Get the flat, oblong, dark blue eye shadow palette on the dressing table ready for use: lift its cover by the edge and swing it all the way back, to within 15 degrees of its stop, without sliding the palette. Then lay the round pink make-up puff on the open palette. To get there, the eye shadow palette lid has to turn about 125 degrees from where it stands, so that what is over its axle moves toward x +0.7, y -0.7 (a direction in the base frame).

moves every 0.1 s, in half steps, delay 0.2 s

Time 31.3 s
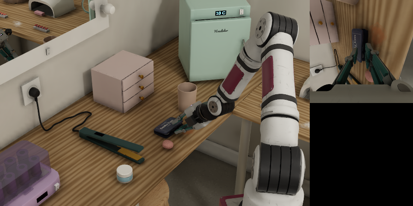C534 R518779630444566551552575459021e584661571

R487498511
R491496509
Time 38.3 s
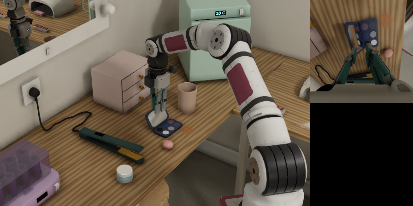C534 R499763637497600503560504420024e551666572

R527508420497540499500
R523510430497538499500
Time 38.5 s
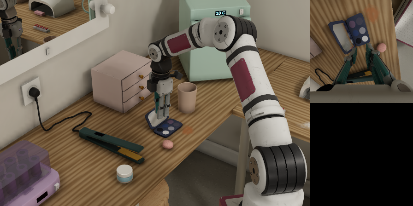C534 R502763628498600503548503412024e553658568

R518510446496536500500e501478484
R511506468497526499500e501490493
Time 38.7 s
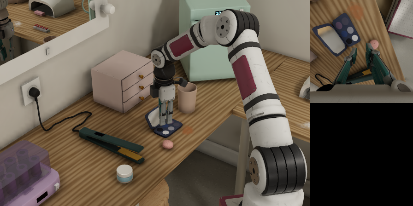C534 R506764618499600502530502405024e553650563

R504500487497512499500
hold
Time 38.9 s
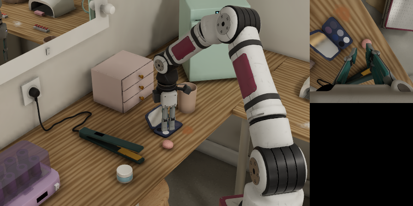C534 R507766614499600501520501402024e553649562

hold
R500512496500498500540
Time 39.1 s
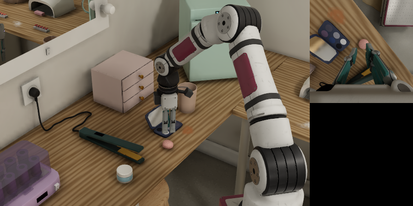C534 R507766612500600500515501401024e554649562

R499528494500498500540
R500540491500500500539
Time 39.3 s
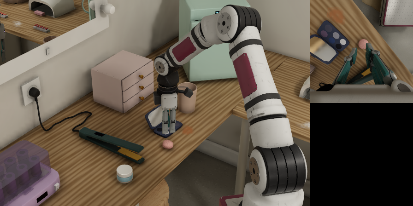C534 R507766612500600500515500401024e553650562

R500542491
R499546489
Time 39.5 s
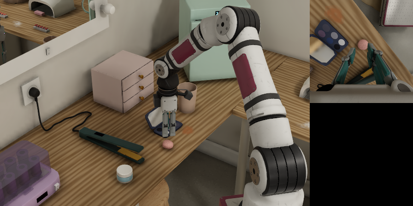C534 R507770611500600500516500401044e553651563

R500544491
R498532492
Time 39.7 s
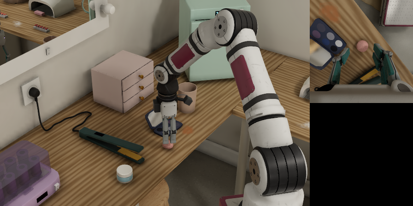C534 R507775611500600500515500401065e551653564

R500518496
R501508497
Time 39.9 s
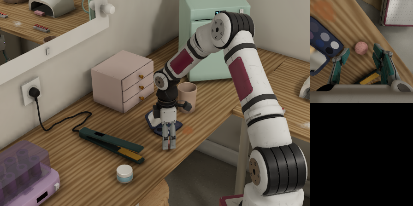C534 R507780610500600500515500401065e550656566

hold
hold
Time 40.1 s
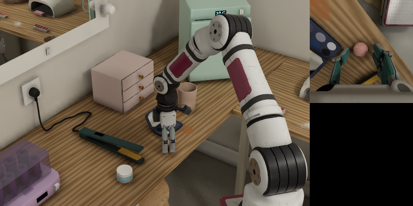C534 R506783609500600500516500401065e549657566

hold
R508496503500500500492
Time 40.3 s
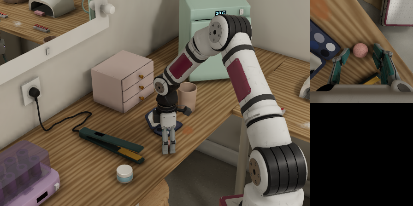C534 R507783609500600500515500401065e549658567

R513496504
R511496504
hold
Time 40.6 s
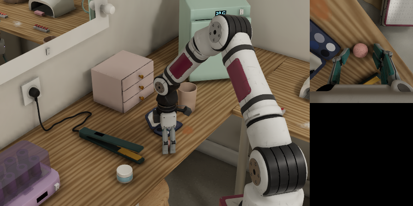C534 R507783610500600500516500401065e549657567

R502496499
hold
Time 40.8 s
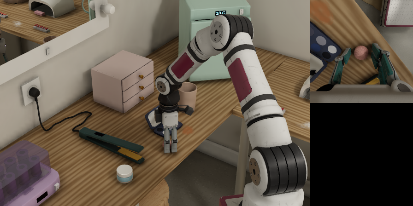C534 R508783610500600500515500401057e550658567

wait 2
R501496497500500500471
hold
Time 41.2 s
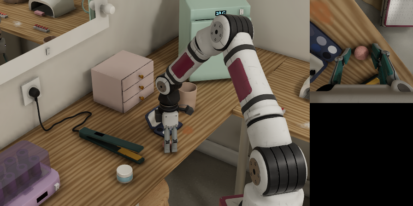C534 R508783610500600500515500401057e550658567

hold
hold
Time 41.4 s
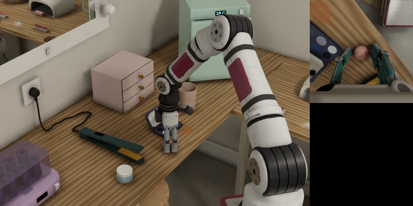C534 R508783610500600500515500401050e550657567

R500496500500500500497
hold
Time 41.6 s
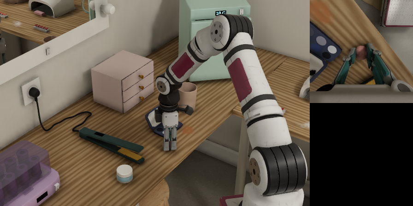C534 R508783610500600500515500401028e550657567

R501482502500502500500
R502456508500506500500
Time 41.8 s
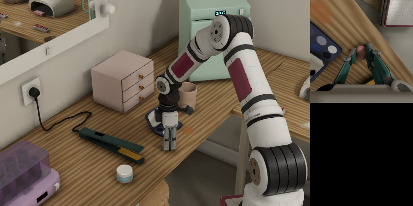C534 R508783610500600500515500401026e550658567

R503442528503508501500
R504450554500510500500
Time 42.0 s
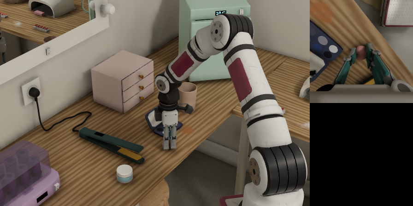C534 R508779611500600500513500401026e551656566

R506468575500510500500
R507484586500510500500
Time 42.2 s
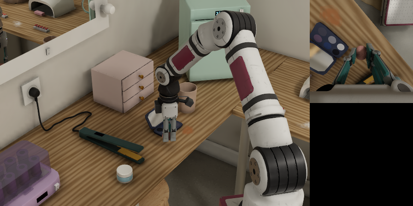C534 R508775615500600501511501401026e551654565

R506506584500510500500
R504530572500510500500
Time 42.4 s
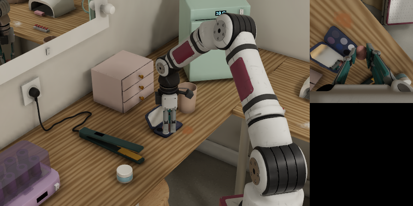C534 R509772624500600500507500400026e552657567

R504540549
R503534523503502501500
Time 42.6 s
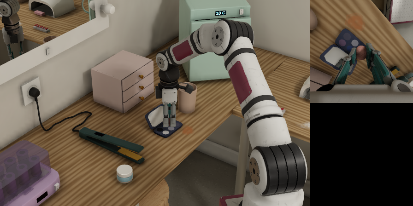C534 R509774633500600499503499400026e551663571

R501520506
R500506500
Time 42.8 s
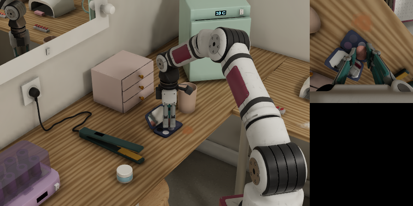C534 R509779637500600499502499400026e550672574

hold
hold
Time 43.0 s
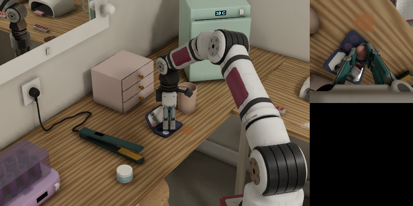C534 R509781638500600500501500400026e550673575

R501496497500500500526
hold
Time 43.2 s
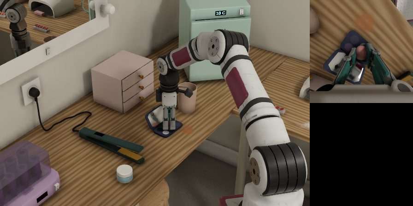C534 R509781638500600500501500400026e550673575

hold
hold
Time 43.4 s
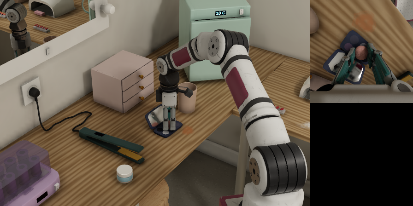C534 R509781638500600500501500400042e550673575

R502492499
R504470498
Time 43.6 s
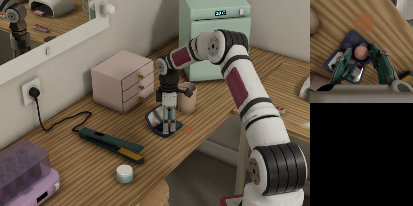C534 R509781638500600500501500400052e550673575

R504444496
R508422494e518454482
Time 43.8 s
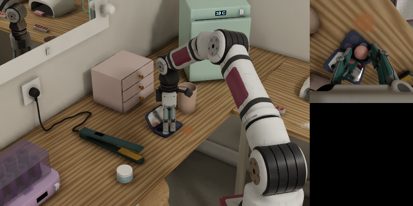C534 R509780638500600500501500400052e550673575

R514416488e523448479
R521416483e523444475
